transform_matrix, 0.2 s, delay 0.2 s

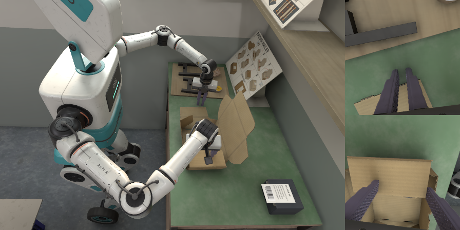R 510 -129 95, 7 25 -97, -100 1 -7, 96. L 538 263 12, -1 1 -100, 99 -11 -1, 15. Base. Camera 372 -630 897, 1 66 -75, 100 6 6
right matrix: 0.009 -0.998 0.067 0.510 -0.968 0.008 0.253 -0.129 -0.253 -0.067 -0.965 0.095; gripper: 0.096
left matrix: 0.115 0.993 -0.005 0.538 0.993 -0.115 0.009 0.263 0.009 -0.007 -1.000 0.012; gripper: 0.015
base: 0.000 0.000 0.000

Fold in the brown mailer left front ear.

right matrix: -0.027 -1.000 0.007 0.509 -0.969 0.028 0.245 -0.133 -0.245 0.000 -0.970 0.076; gripper: 0.095
left matrix: 0.115 0.993 -0.015 0.529 0.993 -0.115 -0.002 0.233 -0.004 -0.015 -1.000 0.062; gripper: 0.055
